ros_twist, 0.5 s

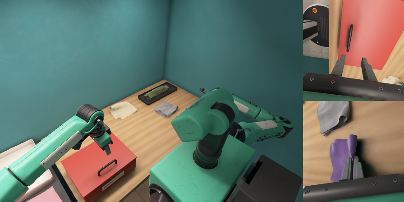R 381 -491 45, 41 38 -83, -1 -91 -42, 4. L 404 172 214, 1 -14 -99, 100 1 1, 39. Base. Camera -63 374 841, 56 -56 -61, -69 -72 3

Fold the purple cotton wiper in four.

right_twist: {linear: {x: -0.002, y: -0.056, z: -0.034}, angular: {x: 0.04, y: 0.01, z: 0.01}}
right_gripper: {position: 0.004}
left_twist: {linear: {x: 0.000, y: -0.001, z: 0.000}, angular: {x: 0.00, y: 0.00, z: 0.00}}
left_gripper: {position: 0.039}
cmd_vel: {linear: {x: 0.000, y: 0.000}, angular: {z: 0.000}}
